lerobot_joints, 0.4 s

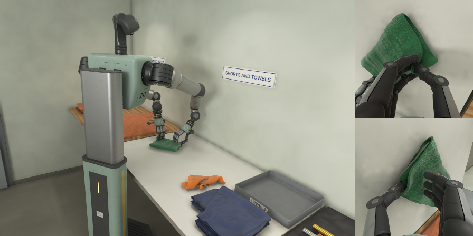R joints 71 23 -113 49 -70 37 -25, 486 -197 39, -45 35 -82, -64 51 57, 42, tips 0 -30 145, 23 29 146, 0 29 146, -23 29 147. L joints 69 9 -99 71 -65 -1 21, 473 -45 53, -18 -23 -96, 61 74 -29, 4, tips 0 9 146, 23 1 145, 0 -12 148, -23 -1 146. Torso joints 865. Base. Camera -1009 -755 722, 89 35 -30, 37 -93 5
{"right_j1.pos": 71.2, "right_j2.pos": 22.8, "right_j3.pos": -112.9, "right_j4.pos": 49.1, "right_j5.pos": -70.5, "right_j6.pos": 37.4, "right_j7.pos": -25.4, "right_grip.pos": 33, "right_thumb_x.pos": 0.0, "right_thumb_y.pos": -30.4, "right_thumb_z.pos": 144.5, "right_index_x.pos": 23.0, "right_index_y.pos": 29.2, "right_index_z.pos": 146.3, "right_middle_x.pos": 0.0, "right_middle_y.pos": 29.2, "right_middle_z.pos": 146.2, "right_ring_x.pos": -23.0, "right_ring_y.pos": 29.3, "right_ring_z.pos": 146.6, "left_j1.pos": 68.6, "left_j2.pos": 8.6, "left_j3.pos": -99.1, "left_j4.pos": 70.7, "left_j5.pos": -64.6, "left_j6.pos": -0.5, "left_j7.pos": 20.6, "left_grip.pos": 3, "left_thumb_x.pos": 0.0, "left_thumb_y.pos": 9.4, "left_thumb_z.pos": 145.8, "left_index_x.pos": 23.0, "left_index_y.pos": 0.6, "left_index_z.pos": 145.3, "left_middle_x.pos": 0.0, "left_middle_y.pos": -11.9, "left_middle_z.pos": 147.9, "left_ring_x.pos": -23.0, "left_ring_y.pos": -1.3, "left_ring_z.pos": 145.8, "t1.pos": 864.5, "forward.pos": 0.0, "left.pos": 0.0, "turn_left.pos": 0.0}

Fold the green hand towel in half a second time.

{"right_j1.pos": 71.1, "right_j2.pos": 22.7, "right_j3.pos": -112.9, "right_j4.pos": 48.9, "right_j5.pos": -70.5, "right_j6.pos": 37.5, "right_j7.pos": -25.5, "right_grip.pos": 35, "right_thumb_x.pos": 0.0, "right_thumb_y.pos": -32.1, "right_thumb_z.pos": 144.8, "right_index_x.pos": 23.0, "right_index_y.pos": 29.4, "right_index_z.pos": 146.6, "right_middle_x.pos": 0.0, "right_middle_y.pos": 29.7, "right_middle_z.pos": 146.5, "right_ring_x.pos": -23.0, "right_ring_y.pos": 29.8, "right_ring_z.pos": 146.8, "left_j1.pos": 68.1, "left_j2.pos": 10.6, "left_j3.pos": -98.1, "left_j4.pos": 73.3, "left_j5.pos": -64.7, "left_j6.pos": -2.1, "left_j7.pos": 23.5, "left_grip.pos": 0, "left_thumb_x.pos": 0.0, "left_thumb_y.pos": -0.8, "left_thumb_z.pos": 141.5, "left_index_x.pos": 23.0, "left_index_y.pos": 1.5, "left_index_z.pos": 144.9, "left_middle_x.pos": 0.0, "left_middle_y.pos": -3.5, "left_middle_z.pos": 145.1, "left_ring_x.pos": -23.0, "left_ring_y.pos": 0.8, "left_ring_z.pos": 145.0, "t1.pos": 864.7, "forward.pos": 0.0, "left.pos": 0.1, "turn_left.pos": 0.0}
